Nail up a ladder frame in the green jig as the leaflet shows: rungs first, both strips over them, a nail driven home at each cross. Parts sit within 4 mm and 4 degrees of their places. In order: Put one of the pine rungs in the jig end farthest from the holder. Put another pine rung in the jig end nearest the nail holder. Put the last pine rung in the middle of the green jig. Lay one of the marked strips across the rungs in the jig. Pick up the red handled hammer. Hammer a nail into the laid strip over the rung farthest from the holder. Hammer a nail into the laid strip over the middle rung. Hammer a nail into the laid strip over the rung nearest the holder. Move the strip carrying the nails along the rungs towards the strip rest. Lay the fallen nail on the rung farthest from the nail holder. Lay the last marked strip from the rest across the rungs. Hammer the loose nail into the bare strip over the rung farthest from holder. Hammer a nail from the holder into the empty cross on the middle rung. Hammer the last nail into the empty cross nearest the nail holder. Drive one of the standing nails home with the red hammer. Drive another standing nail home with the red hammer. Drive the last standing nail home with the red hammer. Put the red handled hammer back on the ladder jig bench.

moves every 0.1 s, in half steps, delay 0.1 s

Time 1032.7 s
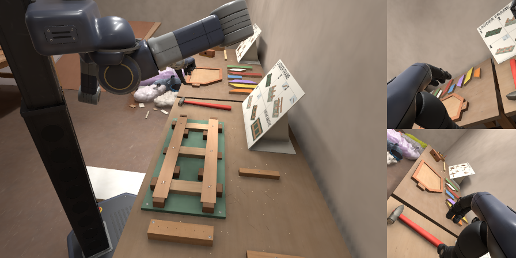C533 R494592495526590534519461590045t515517624i524577625m506577626r490540566l478539559e524522401 L438591557559580509421560488096t515512623i521395625m504393625r487393621l472396602e378618497

done
